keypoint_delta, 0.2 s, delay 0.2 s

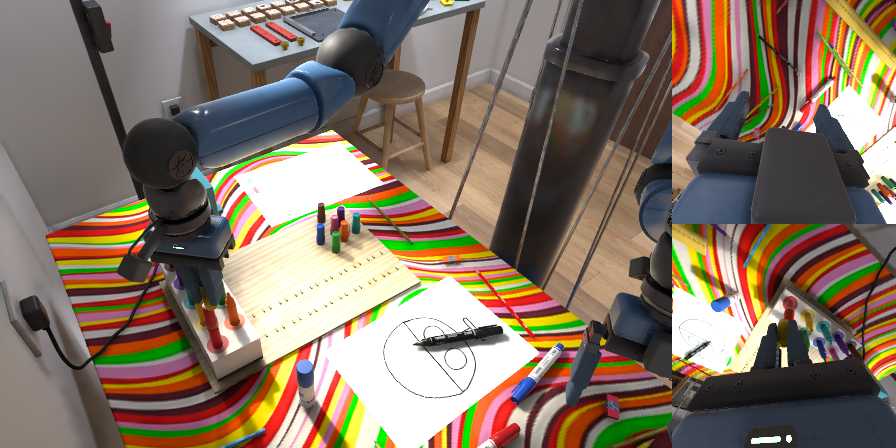R -175 519 432, 5 100 -2, -98 5 21, 14. L 317 506 258, -15 94 -32, -91 0 42, 94. Base. Camera 711, 0 67 74, 100 0 0

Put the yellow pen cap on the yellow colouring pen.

R499520501497499503510499500 L497501498501501501501501501 B500500500
